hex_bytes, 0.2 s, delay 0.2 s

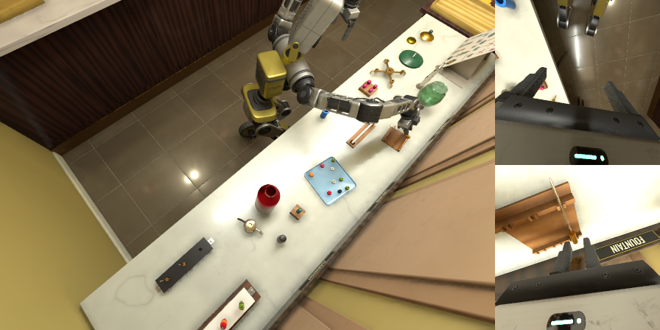R 883 1027 629, 51 84 -20, 63 -20 75, 23. L 478 781 1046, 0 100 0, -29 0 96, 110. Base. Camera 1905, 3 92 38, 100 -4 0

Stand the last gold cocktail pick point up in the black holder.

8197D38367F9803826CA0800800800800800800000800800800
